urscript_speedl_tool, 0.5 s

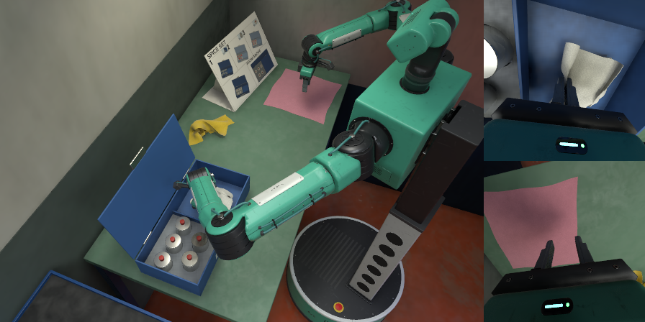R 280 1137 1329, 1 100 0, -37 0 -93, 42. L -138 1246 770, 5 99 12, 36 -13 92, 3. Base. Camera 2135, -1 78 62, 100 1 0

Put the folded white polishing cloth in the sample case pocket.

speedl(in_tool([0.000, 0.000, 0.000, 0.00, 0.00, 0.00]), a=5) # right
rq_move(159) # right
speedl(in_tool([0.001, -0.007, 0.006, -0.01, -0.01, 0.00]), a=5) # left
rq_move(254) # left
set_base([0.000, 0.000, 0.000])
